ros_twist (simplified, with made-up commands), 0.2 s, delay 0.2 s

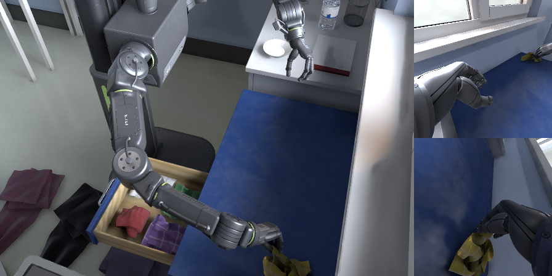R 588 -495 171, 41 -17 -90, 43 90 3, 0, tips 10 37 105, 15 43 106, 2 41 107, -10 39 102, -23 40 92. L 532 27 334, -14 -56 -82, -95 31 -5, 29, tips 13 -18 105, 18 -60 105, 3 -60 105, -11 -60 102, -23 -62 92. Base. Camera 606 -992 1217, -23 60 -77, 95 32 -3

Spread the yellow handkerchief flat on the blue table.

right_twist: {linear: {x: 0.001, y: -0.002, z: 0.015}, angular: {x: 0.03, y: 0.04, z: 0.00}}
right_gripper: {position: 0.000}
right_thumb: {thumb_x: -0.002, thumb_y: 0.008, thumb_z: -0.005}
right_index: {index_x: 0.001, index_y: -0.007, index_z: -0.009}
right_middle: {middle_x: -0.001, middle_y: -0.003, middle_z: -0.005}
right_ring: {ring_x: 0.000, ring_y: 0.000, ring_z: 0.000}
right_little: {little_x: 0.000, little_y: 0.000, little_z: 0.000}
left_twist: {linear: {x: 0.000, y: 0.000, z: 0.000}, angular: {x: 0.00, y: 0.00, z: 0.00}}
left_gripper: {position: 0.030}
left_thumb: {thumb_x: 0.000, thumb_y: 0.000, thumb_z: 0.000}
left_index: {index_x: 0.000, index_y: 0.000, index_z: 0.000}
left_middle: {middle_x: 0.000, middle_y: 0.000, middle_z: 0.000}
left_ring: {ring_x: 0.000, ring_y: 0.000, ring_z: 0.000}
left_little: {little_x: 0.000, little_y: 0.000, little_z: 0.000}
cmd_vel: {linear: {x: 0.000, y: 0.000}, angular: {z: 0.00}}
